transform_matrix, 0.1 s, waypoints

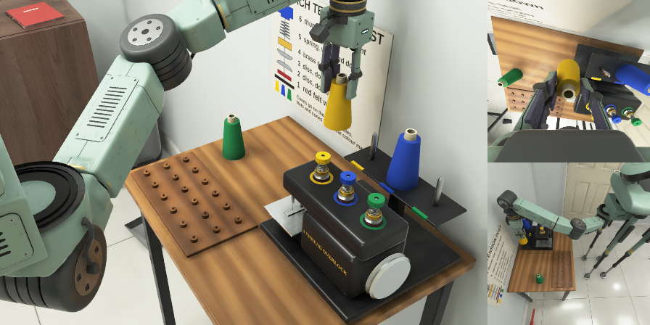R 822 154 246, 0 0 -100, 17 -99 0, 40. Base. Camera 220 -506 715, 40 70 -59, 85 -52 -3
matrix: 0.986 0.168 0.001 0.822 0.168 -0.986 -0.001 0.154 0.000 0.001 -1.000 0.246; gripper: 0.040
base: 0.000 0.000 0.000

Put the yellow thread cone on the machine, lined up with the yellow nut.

matrix: 0.998 0.067 0.000 0.830 0.067 -0.998 0.000 0.080 0.000 0.000 -1.000 0.283; gripper: 0.033
